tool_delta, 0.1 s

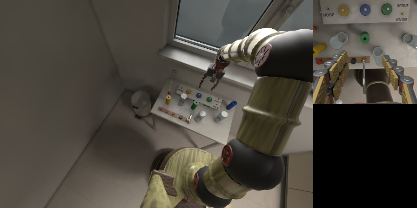R 342 743 488, 0 100 -1, 91 -1 -41, 66. Base. Camera 1828, 0 90 43, 100 0 0

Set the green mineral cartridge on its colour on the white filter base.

R501500508 B500500500
